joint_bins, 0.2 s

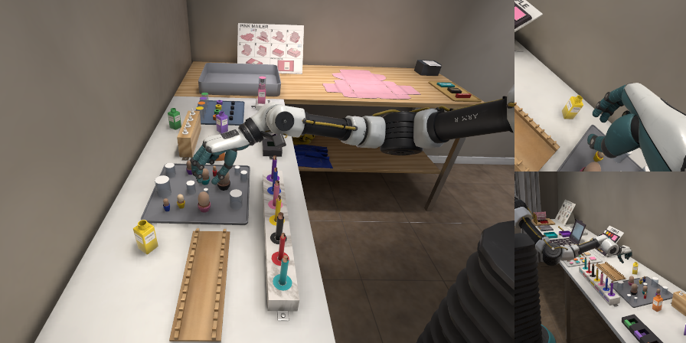R joints 15 52 85 72 -40 -18, 567 -497 162, 43 13 -89, 89 10 44, 26, tips 14 26 125, 24 68 126, 6 67 126, -10 40 66, -21 39 60. Torso joints 375. Base. Camera 597 137 620, -20 -80 -57, -98 21 3

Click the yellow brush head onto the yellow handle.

128 128 128 128 128 128 69 128 128 128 128 128 128 128 128 128 128 128 128 128 128 128 128 114 105 137
